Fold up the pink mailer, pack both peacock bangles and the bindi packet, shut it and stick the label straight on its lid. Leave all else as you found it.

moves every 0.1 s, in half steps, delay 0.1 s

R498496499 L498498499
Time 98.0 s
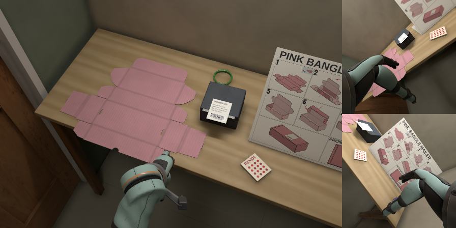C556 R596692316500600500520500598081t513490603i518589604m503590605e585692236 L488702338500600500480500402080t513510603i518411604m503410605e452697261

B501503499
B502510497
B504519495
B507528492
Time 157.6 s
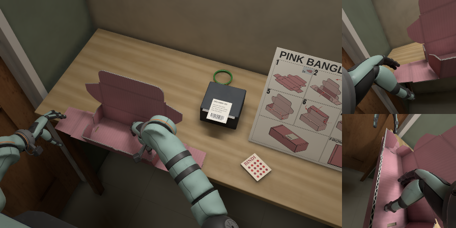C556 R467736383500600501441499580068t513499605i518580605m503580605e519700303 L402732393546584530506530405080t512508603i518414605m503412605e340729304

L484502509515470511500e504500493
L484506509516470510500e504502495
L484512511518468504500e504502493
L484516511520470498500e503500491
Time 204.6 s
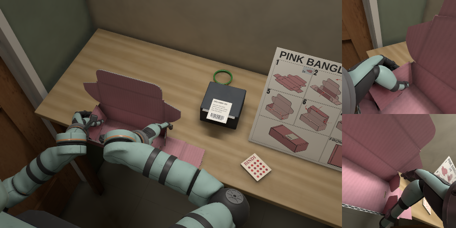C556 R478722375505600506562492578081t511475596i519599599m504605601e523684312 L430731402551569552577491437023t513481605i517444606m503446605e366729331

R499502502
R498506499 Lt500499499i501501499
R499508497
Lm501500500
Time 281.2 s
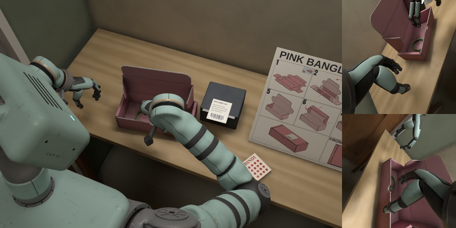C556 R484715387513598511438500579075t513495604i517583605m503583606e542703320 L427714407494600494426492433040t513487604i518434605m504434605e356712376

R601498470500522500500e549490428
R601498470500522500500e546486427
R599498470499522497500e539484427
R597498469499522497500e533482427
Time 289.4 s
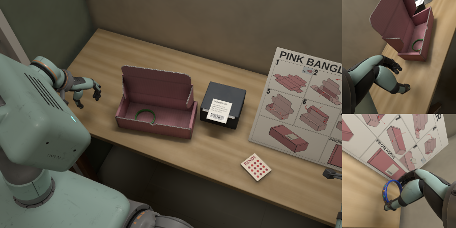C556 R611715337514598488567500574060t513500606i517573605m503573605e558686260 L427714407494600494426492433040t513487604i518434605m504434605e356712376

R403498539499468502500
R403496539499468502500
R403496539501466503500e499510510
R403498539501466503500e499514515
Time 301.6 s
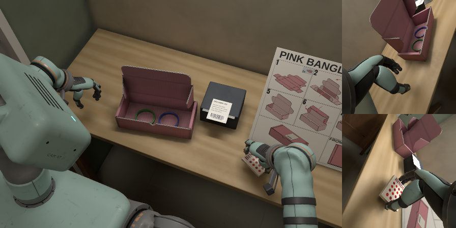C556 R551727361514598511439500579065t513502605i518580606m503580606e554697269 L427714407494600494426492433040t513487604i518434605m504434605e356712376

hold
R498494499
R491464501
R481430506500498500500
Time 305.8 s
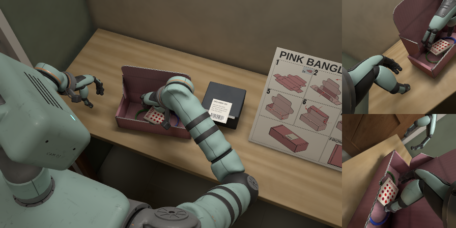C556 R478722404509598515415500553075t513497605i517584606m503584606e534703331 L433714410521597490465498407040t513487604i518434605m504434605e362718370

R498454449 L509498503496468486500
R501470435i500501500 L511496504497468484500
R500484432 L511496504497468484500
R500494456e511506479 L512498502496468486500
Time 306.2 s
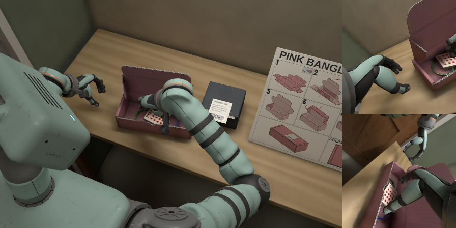C556 R478716393509598515415500553078t513494605i517585606m503585606e539701327 L435714411533594493486497401040t513487604i518434605m504434605e366721368

L512498502494468485500
R499498497 L511498504494468485500
L509498505496468486500
L509498503497468484500
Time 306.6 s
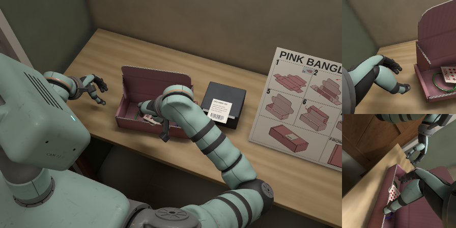C556 R478715390509598515415500553078t513494605i517585606m503585606e540702325 L438714413546589500513493401040t513487604i518434605m504434605e374725363

L510498501497468484500
L512498502496468486500
L512498502494468485500e525504494
L512498502495468484500e514500503
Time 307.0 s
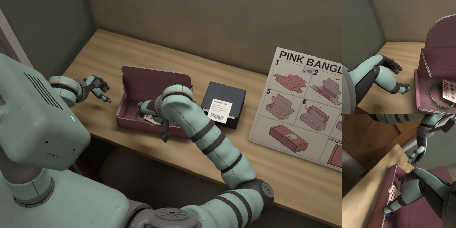C556 R478715390509598515415500553078t513494605i517585606m503585606e540702325 L441714414554584508533487407040t513487604i518434605m504434605e380727359

L511500504497468484500e521502494
L509500503496468486500e530504485
L511504499494468485500e531504483
L513518500496470486500
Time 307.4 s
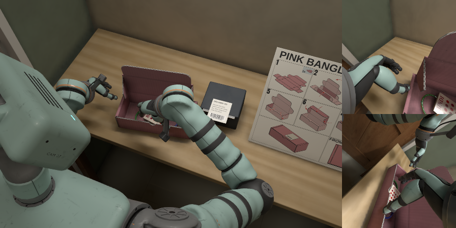C556 R478715390509598515415500553078t513494605i517585606m503585606e540701325 L444714415561576521556477420040t513487604i518434605m504434605e387728356

L510530501497476489500
L504522501498486493500
hold
hold
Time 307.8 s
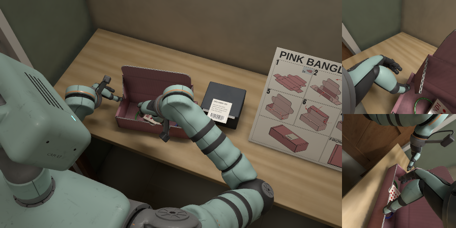C556 R478715390509598515415500553078t513494605i517585606m503585606e540702325 L446719416562573527563473428040t513487604i518434605m504434605e387729353

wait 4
L498498499
hold
hold
hold
R499478502503514505500t500504500i500497500m500495500 L497508497
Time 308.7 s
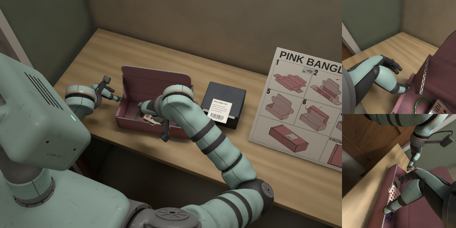C556 R478715390509598515415500553078t513494605i517585606m503585606e540702325 L445719416562573527563473428040t513487604i518434605m504434605e386729353

R499458504505528510500t500510500i500492500m500490500 L497520497
R497452503504532512500t500510500i500491500m500489500 L499520497
R497454503504532512500t500509499i500491499m500489499 L498514499
R499454504504530512500t500509499i500491499m500488499 L498514499
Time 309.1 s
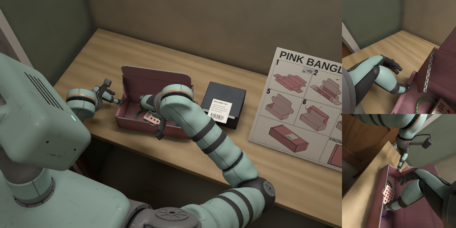C556 R478708391505599516425493566061t513503605i517577606m503576606e541700326 L445723416562573527563473428040t513487604i518434605m504434605e383729353

R499454504504530512500t500510500i500490500m500488500e496494511 L500516500
R500456506504532512500t500511500i500488500m500493500 L500512500t496497500
R498456506504532512500t500503500i500495500m500496500 Lt493496500
R500454506504532512500t500503500i500495500m500497500 Lt491495500
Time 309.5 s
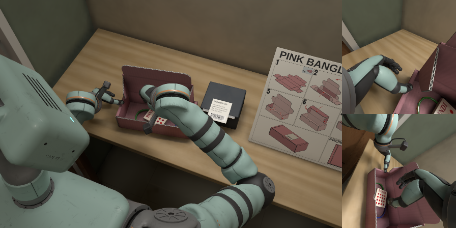C556 R478698392500598519448484584035t513516605i517563606m503562605e541697329 L445725415563573527563472428043t519490604i518434605m504434605e381729352

R499454508504532512500t500499500i500499500m501500500 Lt490494500
R501456511507532511500t500507499i500494499m500498500 Lt489493500
R501460515509532510500t500502500i500499500m500499500 Lt488493500
R502462520511532506500t500505499i500496499 Lt486492500
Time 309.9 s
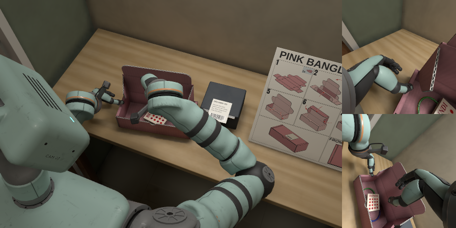C556 R478689394496597523468477592031t513517604i517560605m504561605e540693333 L445725415563573527563472428043t519490604i518434605m504434605e381729352

R502464524513530504500t501512497i500492498m500495499 Lt486492499
R503468528516530503500t499500500i500501500m500500501 L502508501t485491499
R504470531516530501500m500501500 Lt484491498
R506472534517530499500 Lt484490498
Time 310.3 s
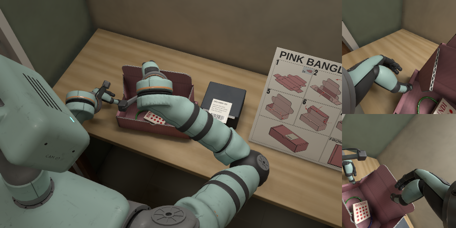C556 R479681400500594534495466594021t513524603i517556604m503558605e536689340 L445724415564572527563472428042t517489605i518434605m504434605e381729352

R505478535517530499500t500497501m500501500 Lt483490497
R505496535515526499500 Lt483490497
R504516533513522500500 Lt483490497
R503526522508512501500 Lt483490497
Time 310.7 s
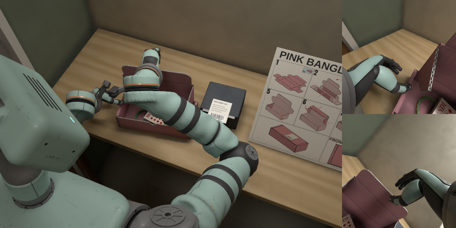C556 R481678408508589544515455588028t513519605i517559605m503560605e531690344 L445724415564572527563471428041t516488605i518434605m504434605e382729352

R501532511 Lt482490497
R500534506
R500530506 Lt482490497
R499518504
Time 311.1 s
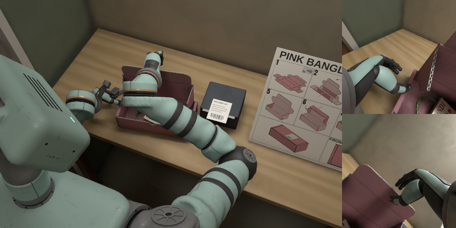C556 R481685411509588546518453586028t513519605i517559605m503560605e531692341 L445724415564572527563471428041t515488604i518434605m504434605e382729352

Lt482489497
hold
Lt481489496
R500498500
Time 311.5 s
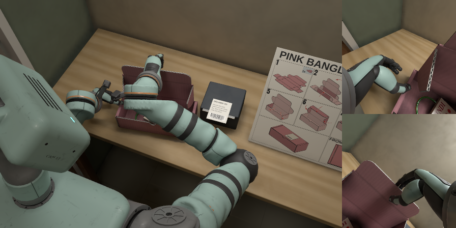C556 R481688412509588546518453586028t513519605i517559605m503560605e532693341 L445724415564572527563471428040t514487605i518434605m504434605e382729352

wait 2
Lt481489496
Rt500506500i500496500m500495500
hold
Rt500506500i500496500m500495500
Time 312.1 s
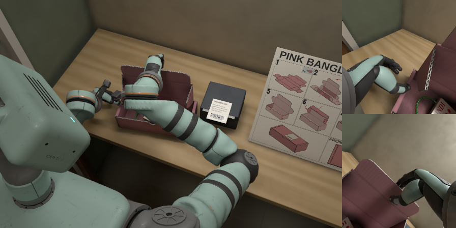C556 R481688411509588546518453586026t513520605i517559605m503559605e532693340 L445724415564572527563471428040t513487604i518434605m504434605e382729352

Rt500505500i500496500m500495500
Rt500505500i500496500m500495500 Lt482490497
Rt500505500i500496500m500495500
Rt500505500i500496500m500495500
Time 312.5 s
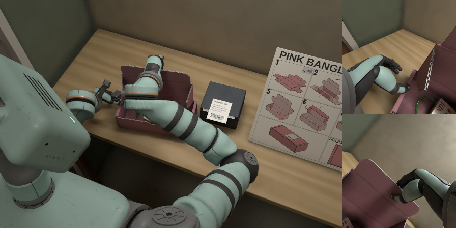C556 R481688411509588546518453586013t513527605i517553605m503552605e532693340 L445724415564572527563471428040t513487604i518434605m504434605e382729352

Rt500505500i500496500m500495500
Rt500505500i500496500m500494500 Lt483490497
Rt500505499i500495500m500494499
Rt500501499i500495500m500499499
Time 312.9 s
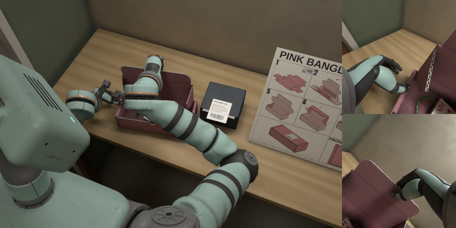C556 R481688412509588546518453586003t513533605i517548605m503547606e532693340 L445724415564572527563471428040t513487605i518434605m504434605e382729352

Ri500495500
Rt501508497i500497498m501496498 Lt484490497
Rt502520492i499490495m501492497
Rt504530485i499484491m501489495
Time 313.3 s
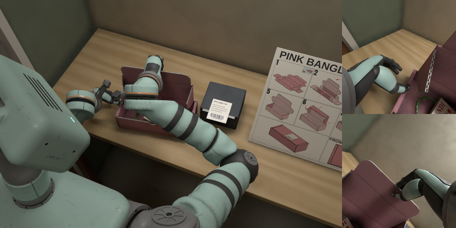C556 R481688412509588546518453586000t513532604i517545606m503546605e532693340 L445724415564572527563471428040t514487605i518434605m504434605e382729352

Rt504530484i499482491m500488494 Lt485490497
hold
R497496501
hold
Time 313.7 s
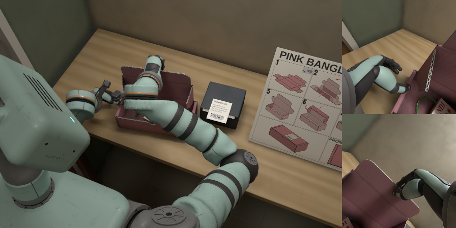C556 R481688412509588546518453586000t513535604i517545605m500545606e532693341 L445724415564572527563471428040t514487604i518434605m504434605e382729352

Lt485491497
Lt486491498
hold
R499496502501502498500
R499498502509502497500
R499498504518500496500
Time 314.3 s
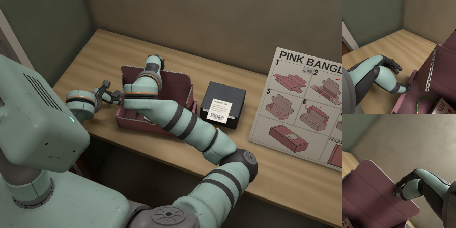C556 R481688412510588547518452586000t513535604i517545605m501545606e532693340 L445724415564572527563471428040t514487605i518434605m504434605e382729352

R499500504522500497500t504528485i499482490m504487493
R499500502525500496500
R500506494527500494500 Lt486491498
R497510484532500494500e519510475
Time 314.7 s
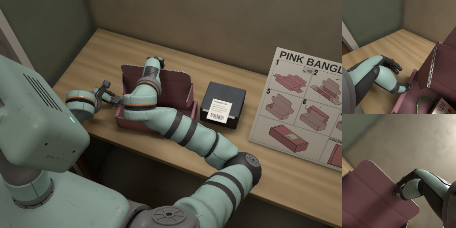C556 R481688413513578562516437576000t512535604i517545605m500545606e535695337 L445724415564572527563471428040t514487605i518434605m504434605e382729352

R495516477536500493500e517512474
R493522477536500493500e513516473
R494526481534500492500e509518473
R494534485534500492500t504526486i499480490m504485492e506518477
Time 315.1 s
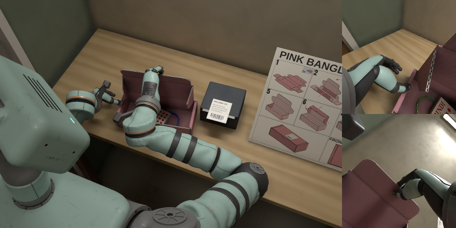C556 R480689408517560578513420559000t512536604i517547605m500546606e538697332 L445724415564572527563471428040t515487605i518434605m504434605e382729352

R495542490534500492500 Lt486492497
R497548497532500492500t505526485i499479490m503486492
R498548506532500492500
R499550510530500493500 Lt486494498
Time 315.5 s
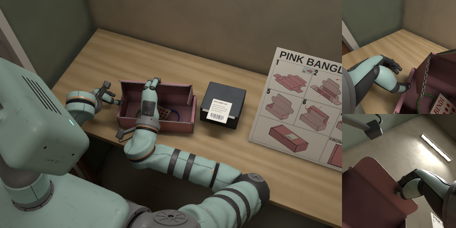C556 R480694404520536591508407535000t513540602i518549606m505549608e538701328 L445724415564572527563472428038t515485604i518434605m504434605e382729353

R497548514523500493500t504522487
R499542516516500495500e484512503 Lt485495498
R498528512509500499500
Rt503527484i498479490m496484492
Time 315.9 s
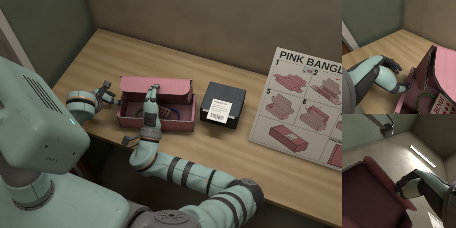C556 R480702406521514597503401514000t514538603i518549606m508550607e535705327 L445724415563572527563472428039t515486604i518434605m504434605e382729353

R498508506 Lt485495499
hold
hold
hold
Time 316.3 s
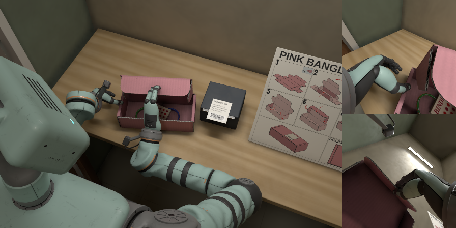C556 R480703406521512597503401512000t513538604i518548606m506550607e535705327 L445724415564572527563472428040t515487604i518434605m504434605e382729353

Lt485495498
hold
Ri498480491m498485493
hold
hold
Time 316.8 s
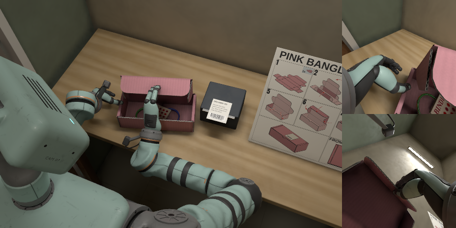C556 R480703406521512597503401512000t513538604i518548606m505550607e535705327 L445724415564572527563471428040t515487604i518434605m504434605e382729353

R499498502500500500500
Rm503484492 Lt485495498
Rt504528483
Lt485495498
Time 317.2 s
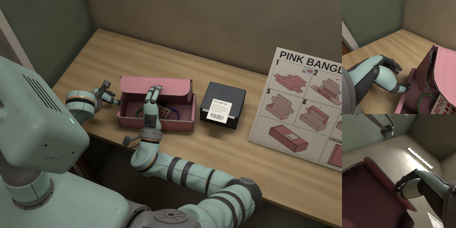C556 R480702406520511597502401510000t512538604i518548606m501549607e535705327 L445724415564572527563471428040t515487604i518434605m504434605e382729353

R497498501500500500500
Rt503529482m502485493
hold
hold
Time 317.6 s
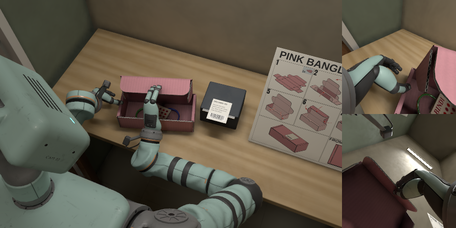C556 R480701406520510598502400509000t512538603i518548606m502548607e535705327 L445724415564572527563471428040t515487604i518434605m504434605e382729353

Lt485496499
Rt501515493i499490496m501493497
Rt500499500i500499500m500499500
Ri500501500m500501500
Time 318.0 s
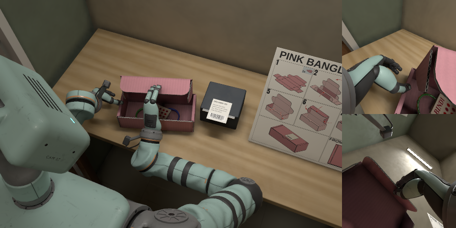C556 R480701405520510597502400509000t512538604i518548606m503549607e535705327 L445724415564572527563471428040t515487605i518434605m504434605e382729353

Rt500499500i500501500m500501500
Rt500498500i500501499m500501499
Rt500497500i500501499m500502499
Rt500490500i500506499m500506498 Lt485495498
